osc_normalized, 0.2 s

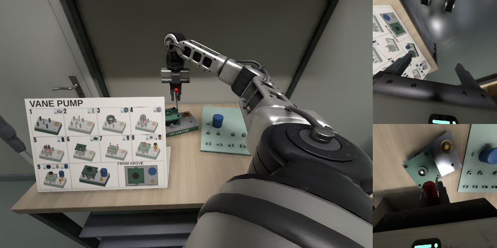R 463 -467 188, 3 2 -100, -72 -69 -3, 17. L 402 39 288, 0 0 -100, 0 100 0, 110. Base. Head -52 36. Camera 94 -69 438, 50 -64 -59, -79 -62 0

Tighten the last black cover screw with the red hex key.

[0.074, 0.017, 0.019, -0.022, -0.003, 0.646, 1.00, 0.000, 0.000, 0.000, 0.000, 0.000, 0.000, -1.00, 0.000, 0.000, 0.000, 0.000, 0.000]
